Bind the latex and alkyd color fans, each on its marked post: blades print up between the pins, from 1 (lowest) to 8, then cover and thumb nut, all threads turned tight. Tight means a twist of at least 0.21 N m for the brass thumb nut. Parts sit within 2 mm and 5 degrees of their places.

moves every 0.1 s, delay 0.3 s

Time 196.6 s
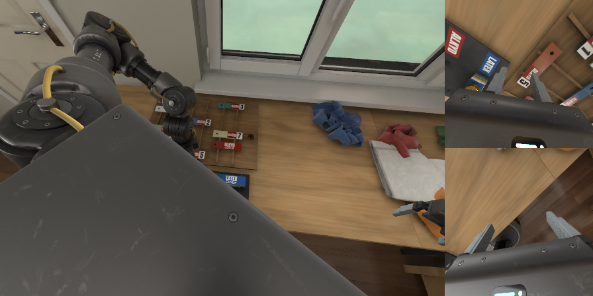C560 R642644266500600500577500436110e646550211 L465665334500600500462500593050e421566367 E540560

L472505520500447500500
L473505520500447500500
L473505520500447500500
L473506519500447501500
L473505520500446501500
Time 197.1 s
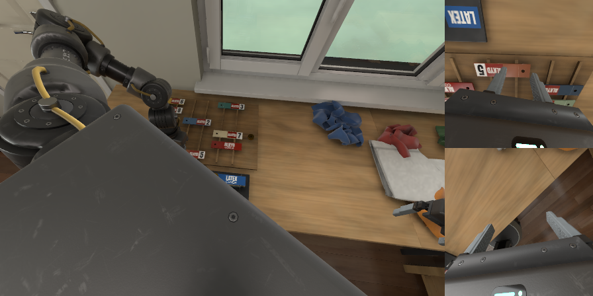C560 R642644266500600500577500436110e646550211 L450668344500600500402500522050e402561358 E540560

L472505520500446500500
L473505520501447500500
L473505519500449500500
L472505520500450500500
L475505518500463500500
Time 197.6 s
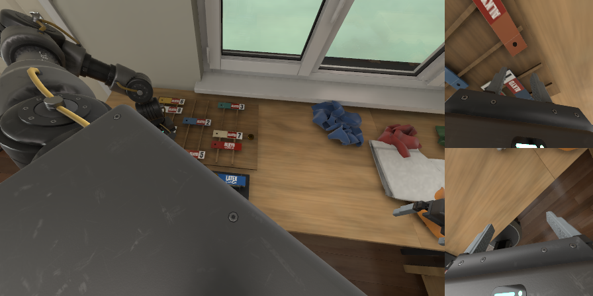C560 R642644266500600500577500436110e646550211 L436671355500600500426500432050e391558351 E540560

L480504514500481500500
L487502509
hold
hold
hold
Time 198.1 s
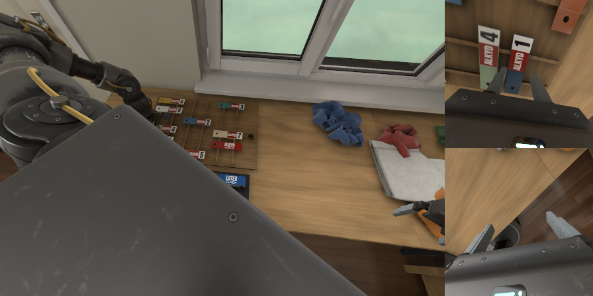C560 R642644266500600500577500436110e646550211 L423673364500600500488500401050e386556347 E540560

L500509500
L500517500
L500515500
L500507500
L500502500
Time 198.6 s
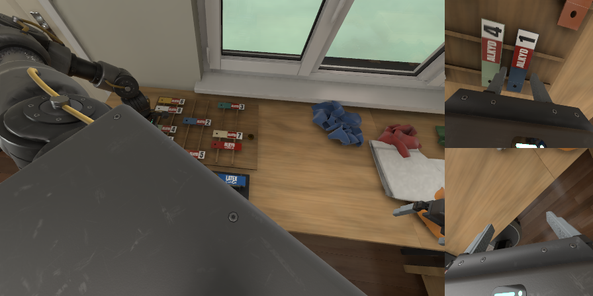C560 R642644266500600500577500436110e646550211 L422675365501600500489500401050e387557347 E540560

hold
hold
L501500500500500500478
hold
hold
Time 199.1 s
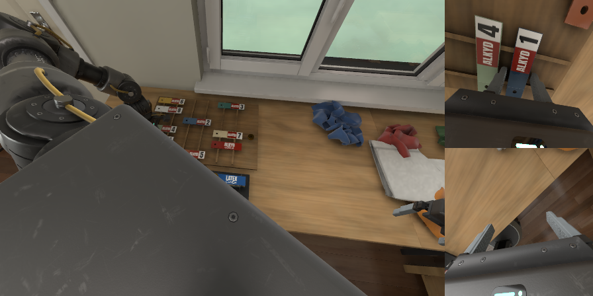C560 R642644266500600500577500436110e646550211 L422679365500600500489500401050e389559349 E540560

hold
hold
hold
L500492500
L501483499
L507470494
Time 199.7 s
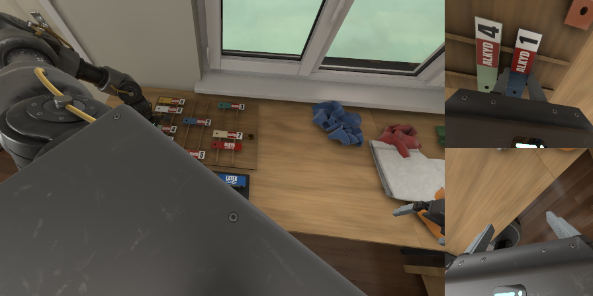C560 R642644266500600500577500436110e646550211 L422679365500600500489500401037e389559349 E540560

L515462487
L531467475
L545479465
L553491460
L555497458
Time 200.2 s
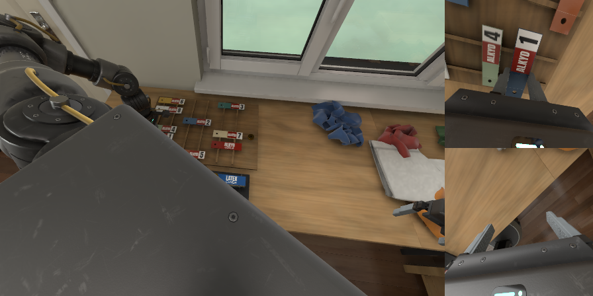C560 R642644266500600500577500436110e646550211 L424670363501600500489500401037e385554345 E540560

L555500457e553523536
L554500457
L555500457
L554500456
L555500456e611523524
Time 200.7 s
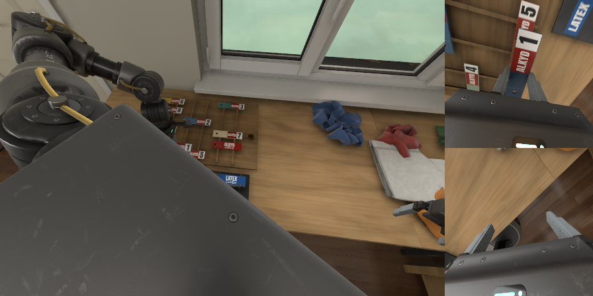C560 R642644266500600500577500436110e646550211 L447662345500600500489500401037e399562356 E540560

L553500458e622512513
L550500460e622502501
L545500461e609501486
L539499460e601497476
L533499458e592499466
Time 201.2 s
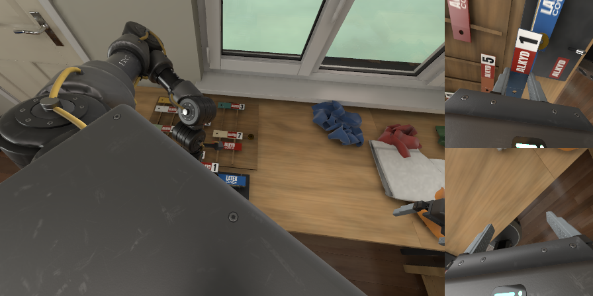C560 R642644266500600500577500436110e646550211 L478662320501600500488500401037e449573370 E540560

L524500456e585498457
L517503455e576501451
L509506466
L504509480
L501507492
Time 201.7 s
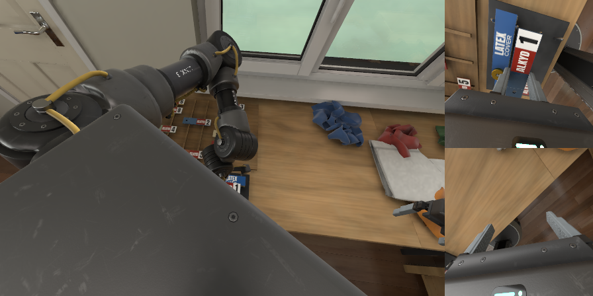C560 R642644266500600500577500436110e646550211 L496662302500600500489500401037e500573357 E540560

hold
hold
hold
L500501499
L500504500
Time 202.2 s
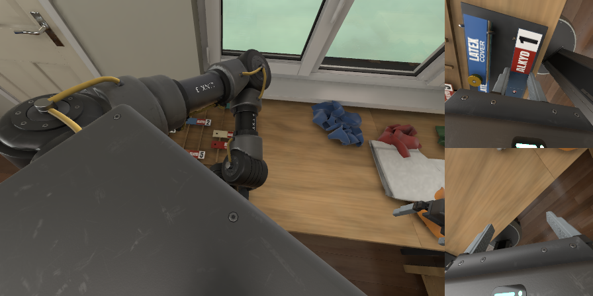C560 R642644266500600500577500436110e646550211 L500666290500600500489500401037e514576346 E540560

L499507501
L499508501
L500511500
L500514499
L500516500
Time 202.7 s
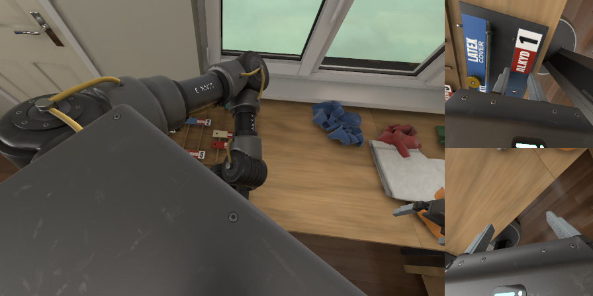C560 R642644266500600500577500436110e646550211 L500667290500600500489500401037e512578347 E540560

L500516500
L500516500
L500515500
L500511500
L500506500
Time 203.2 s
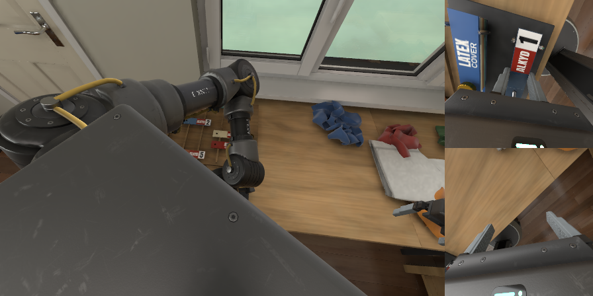C560 R642644266500600500577500436110e646550211 L499673290500600500489500401037e507584348 E540560

L500503500
hold
hold
L500500500500500500513
hold
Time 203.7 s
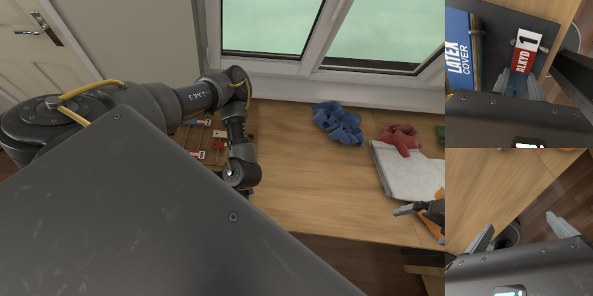C560 R642644266500600500577500436110e646550211 L500679290500600500489500401037e504588348 E540560

hold
hold
L499499500
L499493500
L500483500
L500469502e521472498
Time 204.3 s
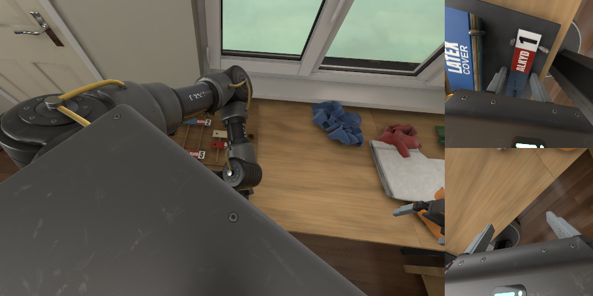C560 R642644266500600500577500436110e646550211 L500679290500600500489500401050e504588348 E540560

L498460507
L492465523
L486478538
L482490548
L481497551
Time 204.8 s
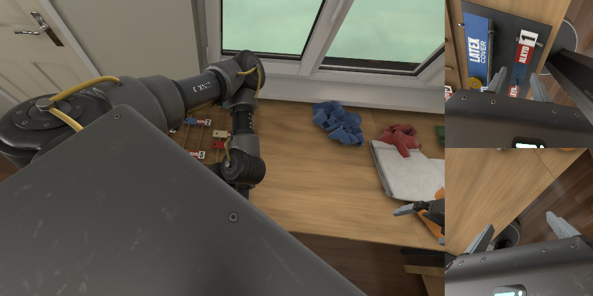C560 R642644266500600500577500436110e646550211 L499666292501600500488500401050e510578348 E540560

L482500553
L482501554e406490525
L481502558e405489516
L478504562e413487506
L477507565
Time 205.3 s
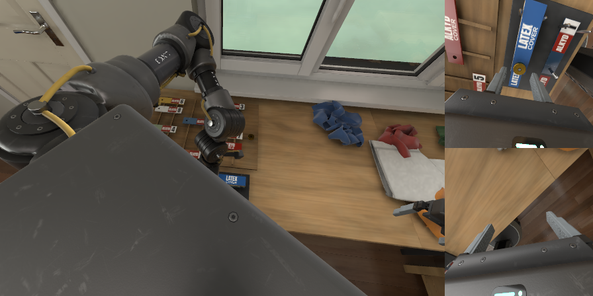C560 R642644266500600500577500436110e646549211 L491662314500600500489500401050e478567368 E540560

L477510564
L478511565
L478512565
L478512564e479494495
L479513563e489498497
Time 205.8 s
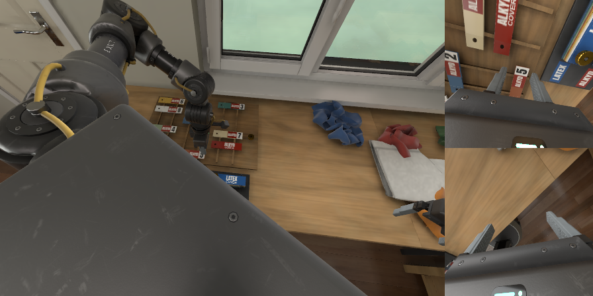C560 R642644266500600500577500436110e646550211 L481665346500600499489499401050e436561372 E540560

L480512560e496499499
L482511553e501504500
L487506539
L491504524
L496502511
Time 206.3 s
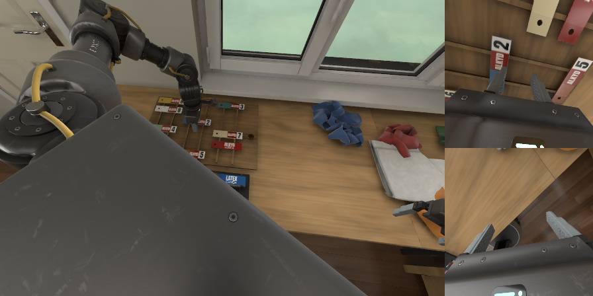C560 R642644266500600500577500436110e646550211 L468672381500600499489499401050e425559369 E540560

hold
hold
hold
L500509500
L500517500
